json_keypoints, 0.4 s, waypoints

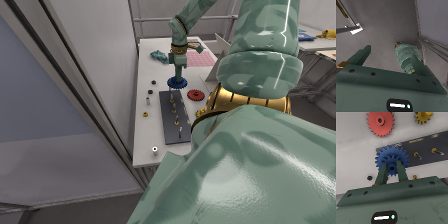R 324 -564 999, -1 -2 -100, -57 82 -1, 25. L 409 389 1051, 0 0 -100, 0 -100 0, 110. Base. Head -62 48. Camera 118 -70 1335, 31 -59 -74, -88 -47 0
{"right": {"points": [325.8, -561.5, 1119.4, 337.3, -582.7, 999.7, 311.3, -545.5, 999.2]}, "left": {"points": [408.8, 389.3, 1171.1, 409.3, 323.7, 1051.4, 409.1, 453.7, 1050.8]}, "base": [0.0, 0.0, 0.000], "head": [-1.083, 0.838]}

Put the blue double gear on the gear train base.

{"right": {"points": [291.7, -458.7, 1106.0, 299.1, -472.1, 986.1, 281.9, -447.6, 986.0]}, "left": {"points": [408.7, 389.5, 1171.1, 409.3, 323.8, 1051.5, 409.1, 453.8, 1050.7]}, "base": [0.2, -0.1, 0.000]}
